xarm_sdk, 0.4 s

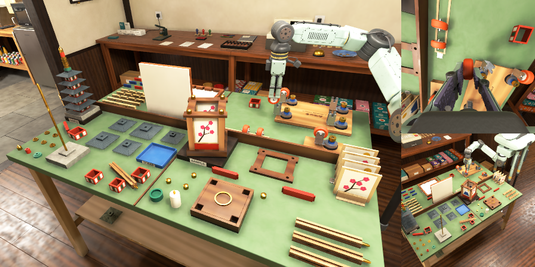R 666 -199 168, 1 0 -100, 12 -99 0, 20. Base. Camera 615 829 642, 30 -77 -56, -94 -33 -5
arm.set_servo_cartesian([666.4, -199.0, 168.0, -179.9, -0.3, 6.7])
arm.set_gripper_position(143)
base.move(0.0, 0.0, 0.0)

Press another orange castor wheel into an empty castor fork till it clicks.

arm.set_servo_cartesian([651.8, -236.9, 152.2, -179.9, 0.0, -7.9])
arm.set_gripper_position(85)
base.move(0.1, 0.0, 0.0)
